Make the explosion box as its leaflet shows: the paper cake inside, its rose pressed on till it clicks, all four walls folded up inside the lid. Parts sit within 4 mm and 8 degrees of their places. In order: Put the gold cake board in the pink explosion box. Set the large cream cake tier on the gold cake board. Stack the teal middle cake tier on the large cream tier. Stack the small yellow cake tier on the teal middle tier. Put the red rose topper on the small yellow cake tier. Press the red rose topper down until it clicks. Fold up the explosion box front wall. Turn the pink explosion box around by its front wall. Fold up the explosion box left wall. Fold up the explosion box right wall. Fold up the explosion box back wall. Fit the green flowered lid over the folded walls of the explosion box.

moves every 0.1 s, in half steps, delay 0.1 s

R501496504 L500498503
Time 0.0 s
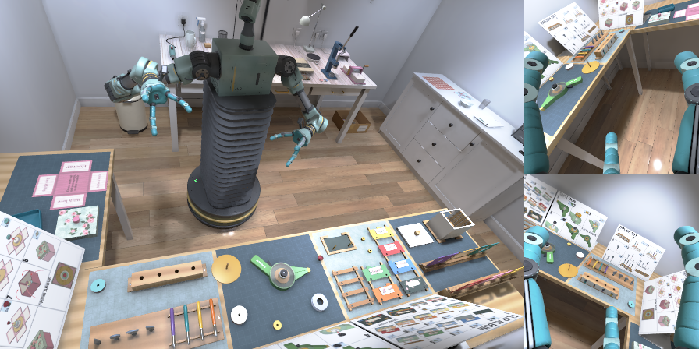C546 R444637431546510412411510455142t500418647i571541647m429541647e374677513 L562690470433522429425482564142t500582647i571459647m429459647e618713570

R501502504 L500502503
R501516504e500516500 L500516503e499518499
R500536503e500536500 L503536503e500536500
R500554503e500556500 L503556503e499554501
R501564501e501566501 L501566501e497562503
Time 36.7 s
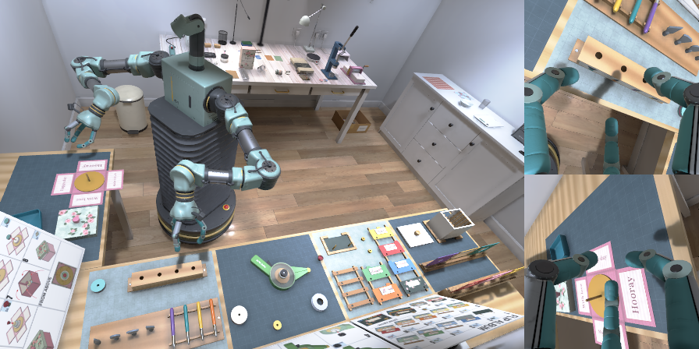C546 R336720468452564440540577550037t500473647i523513646m477513646e320684558 L476716361510579440473444422082t500549647i543475647m457475646e538671414

L645522407472476517500
L643526408471476518500
L641532405471478518500
L635538408471480518500
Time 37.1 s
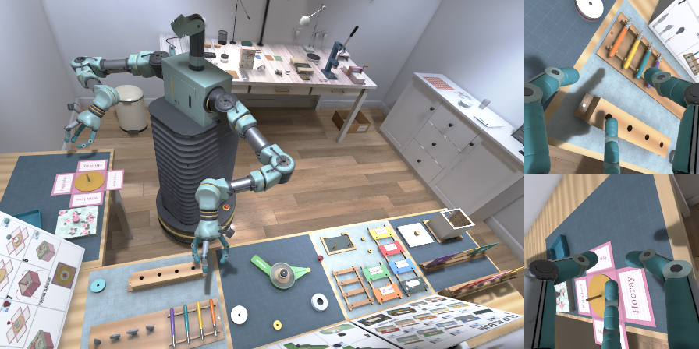C546 R336720468452564440540577550037t500473647i523513646m477513646e320684558 L498720345512571430489431428082t500549647i543475647m457475646e551670423

L623542413474482519500
L606544423478484517500
L578538440482488513500
L553530457487492509500
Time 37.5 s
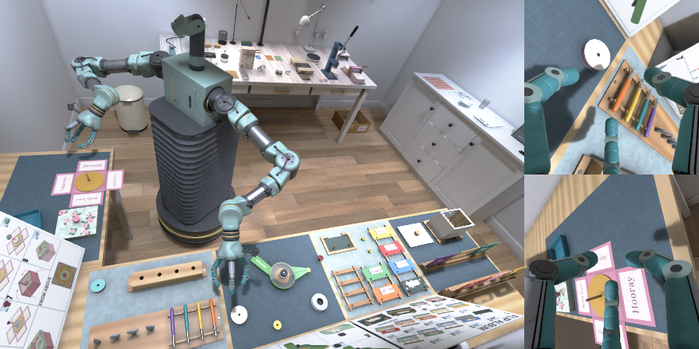C546 R336720468452564440540577550037t500473647i523513646m477513646e320684558 L518726330513562422504422438082t500549647i543475647m457475646e556670427

L528518477491494505500
hold
hold
hold
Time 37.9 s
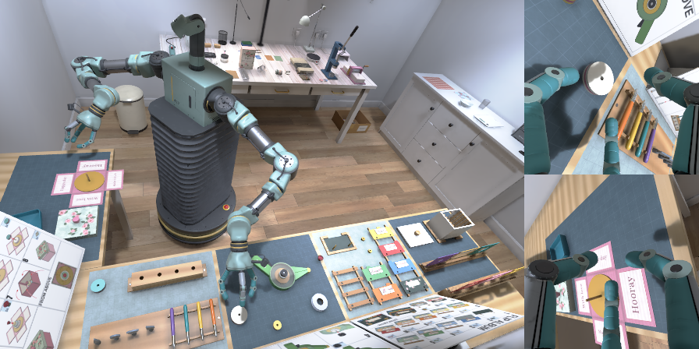C546 R336720468452564440540577550037t500473647i523513646m477513646e320684558 L525730325514558419509418443082t500549647i543475647m457475646e555672427

hold
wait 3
L496496504
hold
hold
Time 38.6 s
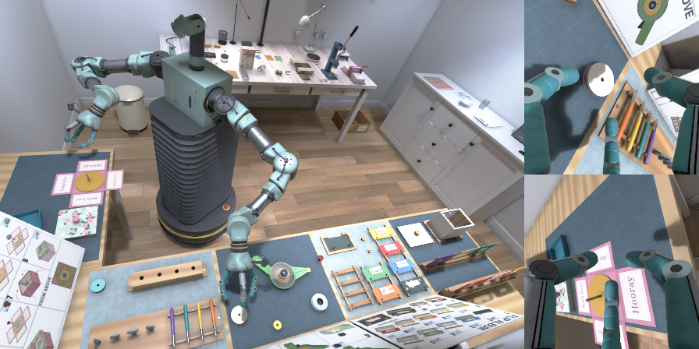C546 R336720468452564440540577550037t500473647i523513646m477513646e320684558 L525730325514558419510418443082t500549647i543475647m457475646e555672426

hold
hold
L502500496
L504504486
L507514472
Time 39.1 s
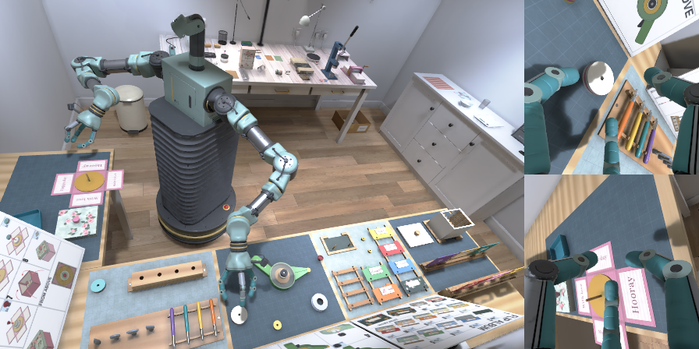C546 R336720468452564440540577550037t500473647i523513646m477513646e320684558 L524730325514558419510418443082t500549647i543475647m457475646e555672426

L508520461
L508526455t500496500i495503500m505503500
L508526455t500498500i498501500m502501500
L506526462t500496500i496503500m505503500
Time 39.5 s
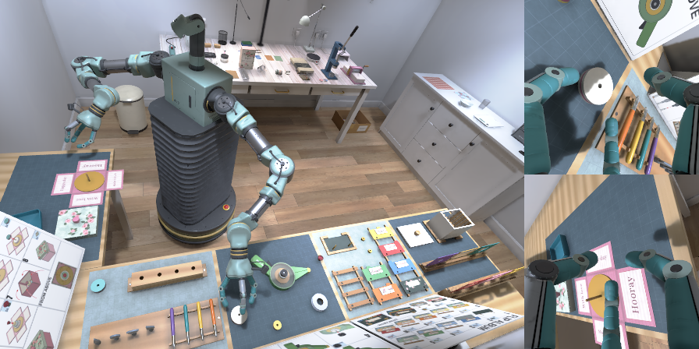C546 R336720468452564440540577550037t500473647i523513646m477513646e320684558 L526734318514558420510418443078t500547647i541476647m459476647e550676423

L506522471499500501500t500500499i501500500m499500500
L505516479t500501500
L504510486t500501500
L502504493
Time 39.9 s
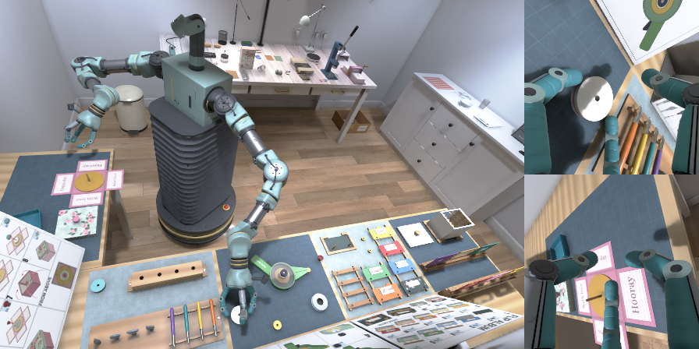C546 R336720468452564440540577550037t500473647i523513646m477513646e320684558 L526738313514558419510418443076t500547646i540477647m460477647e546678421

hold
hold
hold
Lt500496500i496502500m504502500
Lt500495500i495502500
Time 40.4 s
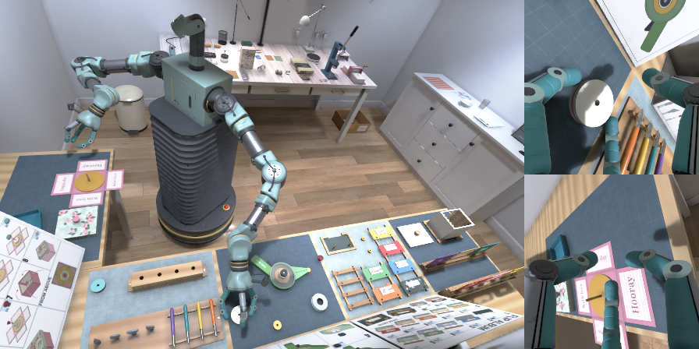C546 R336720468452564440540577550037t500473647i523513646m477513646e320684558 L527739312513557419510418443078t500547647i541477647m459477646e545679420

Lt500495500m504502500
Lt500495500i495502500m504502500
Lt500495500i496502500m504502500
Lt500498500
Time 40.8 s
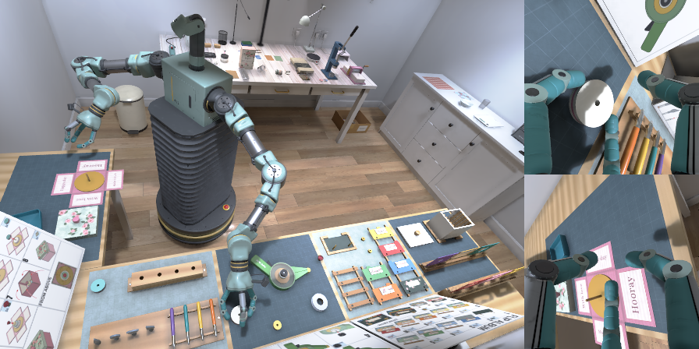C546 R336720468452564440540577550037t500473647i523513646m477513646e320684558 L527739312513557419510418443067t500541647i536479647m464479647e545679420

Lt500494499i493505498m507504499
Lt500492498i489507497m511506497
L501496504t500501500i499500500m502500500
L501498504t500504501
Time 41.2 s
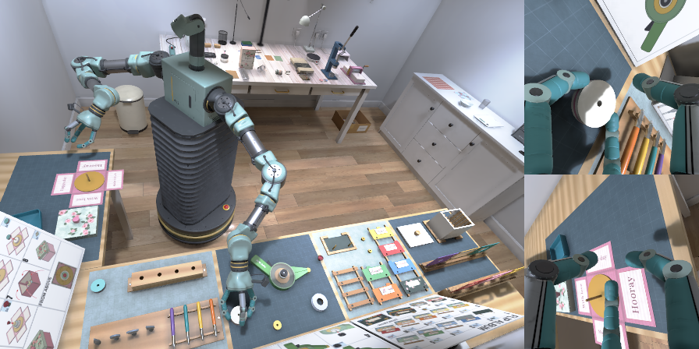C546 R336720468452564440540577550037t500473647i523513646m477513646e320684558 L527739312513557419510418443055t500533645i533484646m467483646e545679420

Li500497500
L498500504500502500500i499498500
Li498499500
Lm502500500
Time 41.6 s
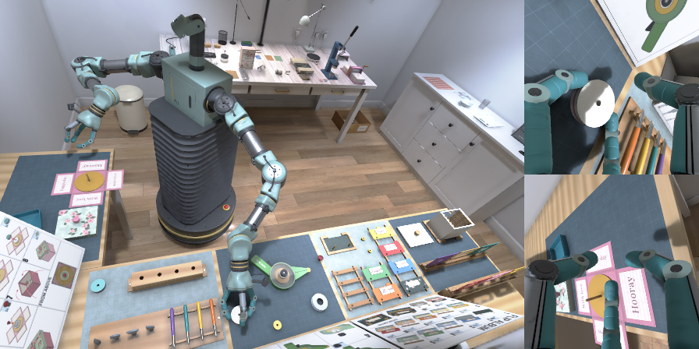C546 R336720468452564440540577550037t500473647i523513646m477513646e320684558 L527739312513557419510418443061t500538647i534481647m466481647e545679420

L501498504500502500500i497499500
L501492504500504500500
L500486506
L494472508500504500500i497500500m503500500
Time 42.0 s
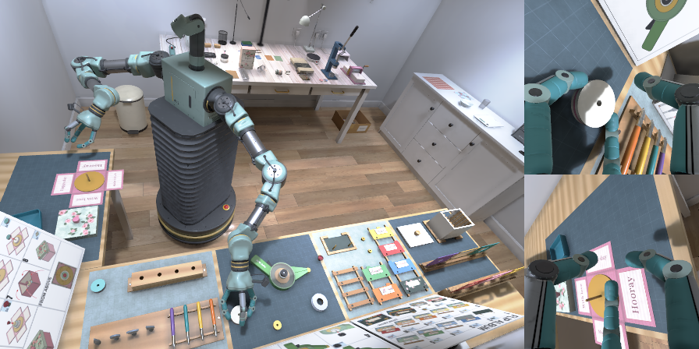C546 R336720468452564440540577550037t500473647i523513646m477513646e320684558 L527739312512558419509418443061t500538647i534481647m466481647e546679420

L485456513500504500500
L468440527500508500500
L447430543500512500500
L419430563500518500500i496501499m504501499
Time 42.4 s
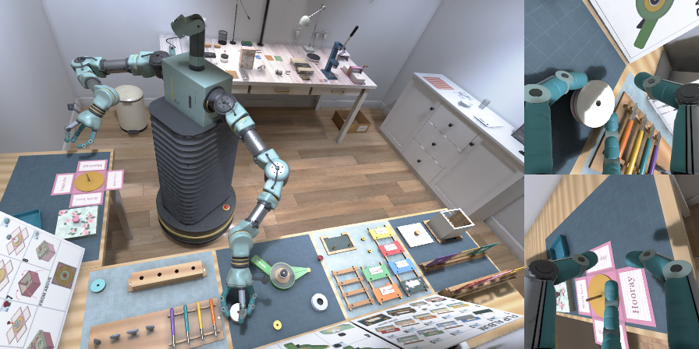C546 R336720468452564440540577550037t500473647i523513646m477513646e320684558 L524733314510558419507418443061t500538647i534480647m466481647e549675422

L396434578500522500500i496502499
L378444592500526500500
L369454600500528500500
L366460602500530500500
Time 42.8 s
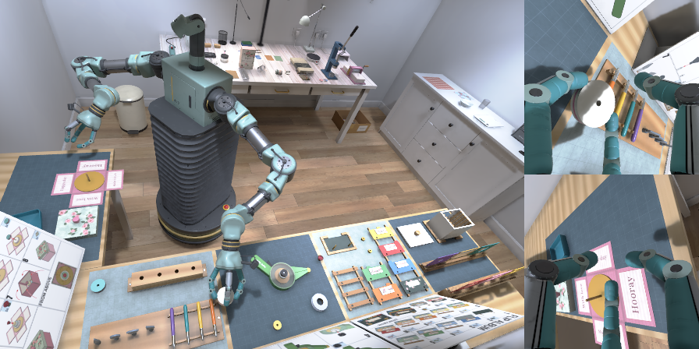C546 R336720468452564440540577550037t500473647i523513646m477513646e320684558 L508724326500558418501418442060t500538647i534481647m467481647e554671425

L363466602499532501500m504501499
L362470604500532500500e491498490
L362472604500532500500i495501499e478504482
L360472605500532500500e470508476
